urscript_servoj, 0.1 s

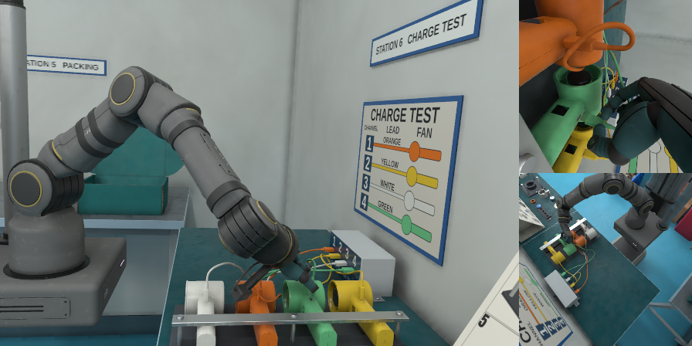R joints 20 43 -26 90 -96 -79 -6, 545 -176 81, 75 2 -67, 2 100 6, 2, tips 16 27 91, 17 47 92, 5 37 53. Torso joints 445. Base. Camera 345 -799 356, 15 98 -14, 99 -14 5
servoj([0.3423, 0.7538, -0.4576, 1.5722, -1.6836, -1.3729, -0.1098])
rq_move(247)
set_thumb([0.016, 0.027, 0.091])
set_index([0.017, 0.047, 0.092])
set_middle([0.005, 0.037, 0.053])
set_torso([0.445])
set_base([0.000, 0.000, 0.0000])

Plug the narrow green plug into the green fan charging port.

servoj([0.3443, 0.7628, -0.4547, 1.5727, -1.6794, -1.3702, -0.1191])
rq_move(255)
set_thumb([0.017, 0.040, 0.084])
set_index([0.018, 0.035, 0.085])
set_base([0.000, 0.000, 0.0001])
